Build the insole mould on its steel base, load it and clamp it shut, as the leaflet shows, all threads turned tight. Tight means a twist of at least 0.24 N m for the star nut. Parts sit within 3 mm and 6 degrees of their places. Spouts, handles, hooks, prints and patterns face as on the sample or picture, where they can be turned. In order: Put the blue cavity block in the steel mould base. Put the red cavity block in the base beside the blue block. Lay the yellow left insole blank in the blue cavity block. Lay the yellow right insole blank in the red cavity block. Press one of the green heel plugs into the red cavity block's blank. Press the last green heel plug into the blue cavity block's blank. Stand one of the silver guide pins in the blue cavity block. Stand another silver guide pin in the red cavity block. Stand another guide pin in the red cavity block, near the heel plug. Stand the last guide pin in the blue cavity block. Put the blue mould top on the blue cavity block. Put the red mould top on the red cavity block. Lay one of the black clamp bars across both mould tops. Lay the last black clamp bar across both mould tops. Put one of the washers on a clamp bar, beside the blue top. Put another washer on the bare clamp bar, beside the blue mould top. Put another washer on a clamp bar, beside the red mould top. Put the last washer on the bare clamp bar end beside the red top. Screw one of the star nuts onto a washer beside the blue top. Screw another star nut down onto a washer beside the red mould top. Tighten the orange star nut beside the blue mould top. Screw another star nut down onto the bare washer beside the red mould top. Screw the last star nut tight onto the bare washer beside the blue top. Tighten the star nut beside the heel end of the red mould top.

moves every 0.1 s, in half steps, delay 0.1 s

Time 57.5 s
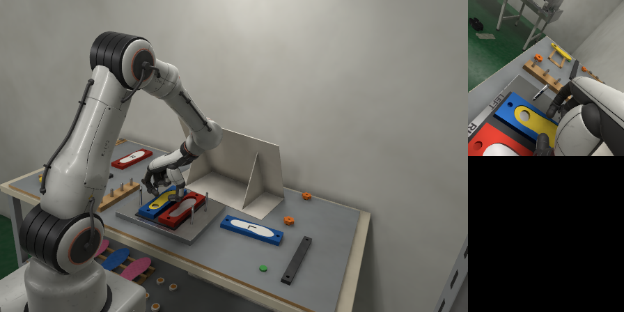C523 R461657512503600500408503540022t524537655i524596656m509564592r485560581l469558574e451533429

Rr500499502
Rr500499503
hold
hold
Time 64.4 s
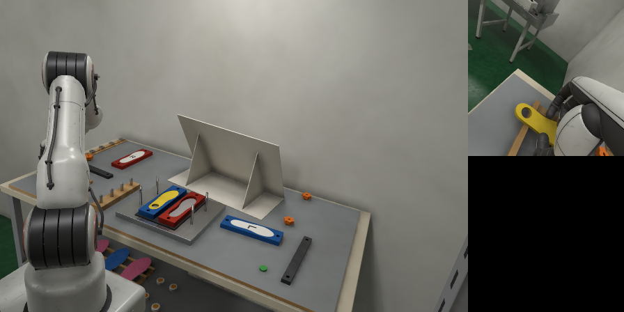C523 R357664549500600501409500540018t524538655i524593657m509561593r486558583l470558575e414548453

R509436496
R523410491
R541406483m500502498r500502498l500501499
R561414477
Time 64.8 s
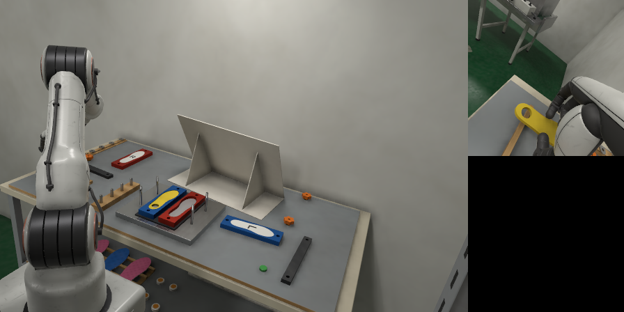C523 R362647547500600502409499541019t524538655i524593657m509563590r486559580l469559572e418541446

R581434472
R595454465
R602470460
R604486461
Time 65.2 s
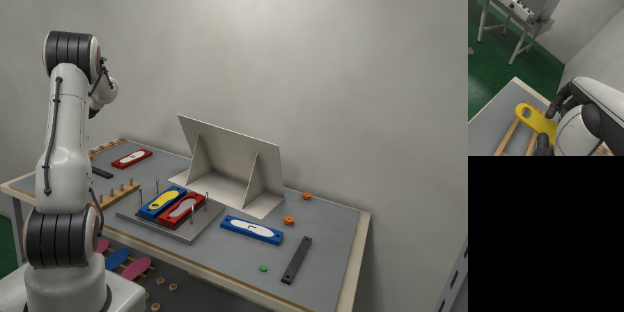C523 R380636540500600502409499541020t524538655i524593657m509564589r486560579l469560572e426534435

R606496461
R608498460
R608498460
R606500461
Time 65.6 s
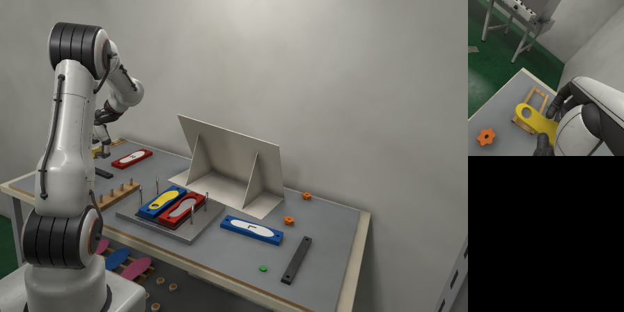C523 R403635532499600503409498541020t524538655i524593657m509564589r486560579l469560572e432530427

R606500461
R606500459
R606500459
R608500460
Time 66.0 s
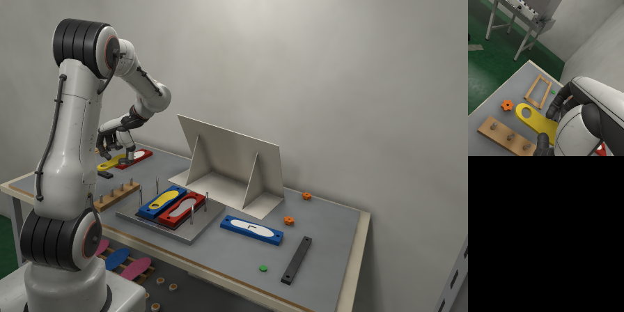C523 R422635525499600502409498541020t524538655i524593657m509564589r486560579l469560572e438528422

R610500460
R606500461
R606502461
R606504461
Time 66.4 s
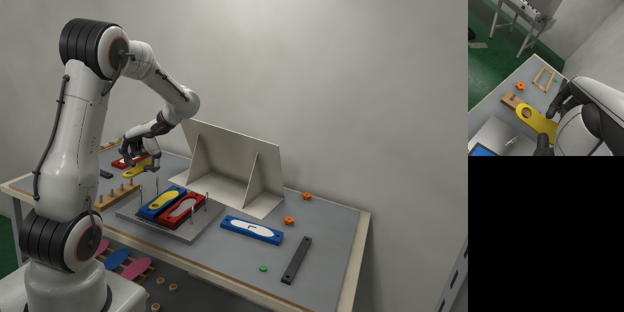C523 R445635516499600503409498541020t524538655i524593657m509564589r486560579l469560572e443528420

R608510460
R604520461
R597534463
R585554469
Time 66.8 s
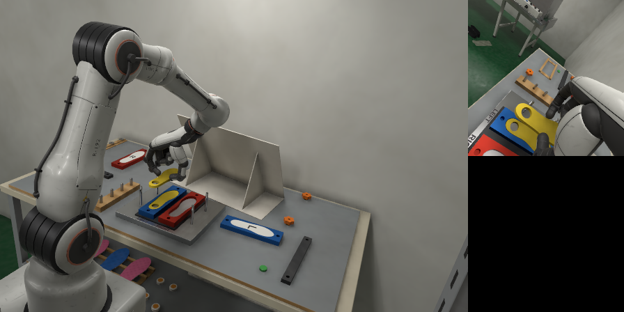C523 R469639507499600502409499541020t524538655i524593657m509564589r486560579l469560572e450529421

R568570475
R539570484
R516556492
R503530497
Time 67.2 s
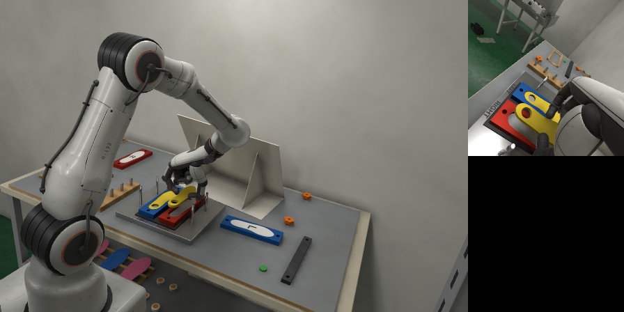C523 R479652503499600501409499541020t524538655i524593657m509564589r486560579l469560572e458534427

hold
hold
hold
hold
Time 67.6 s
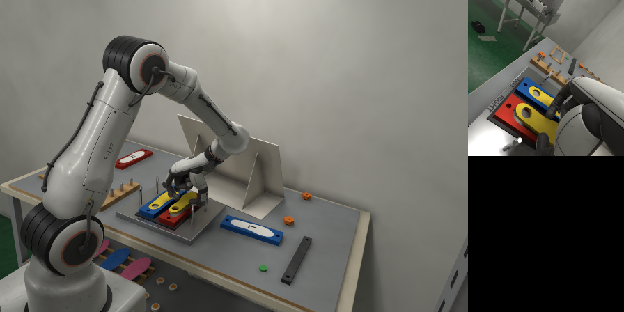C523 R479654503500600501409500541020t524538655i524593657m509564589r486560579l469560572e458534427

hold
hold
R499500498
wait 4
R500502498500500498500
R501506496
